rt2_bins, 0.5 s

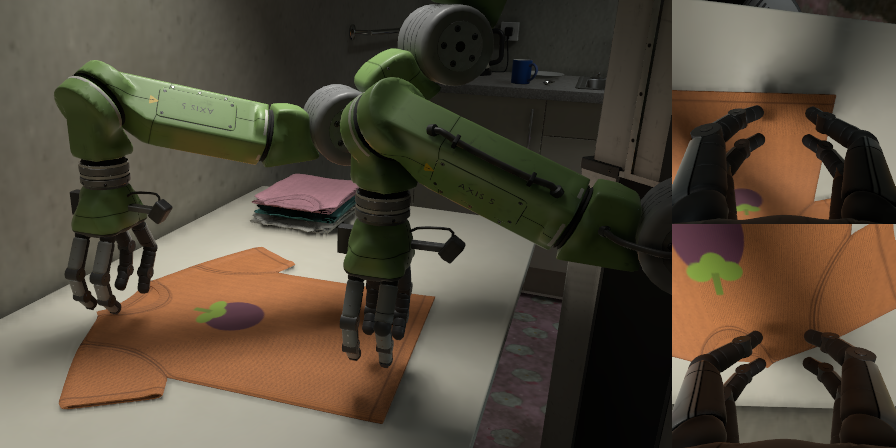R 575 -284 59, 0 0 -100, 68 73 0, 46, tips 18 -31 146, 18 31 147, -18 31 147, -18 -31 147. L 312 -43 59, 0 0 -100, 67 74 0, 46, tips 18 31 147, 18 -31 146, -18 -31 146, -18 31 146. Base. Camera 631 533 426, -39 -86 -33, -91 41 2

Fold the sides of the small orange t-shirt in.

0 128 129 104 128 129 130 162 128 128 128 128 128 128 128 128 128 128 128 128 128 128 104 128 128 128 161 128 128 128 128 128 128 128 128 128 128 128 128 128 128 128
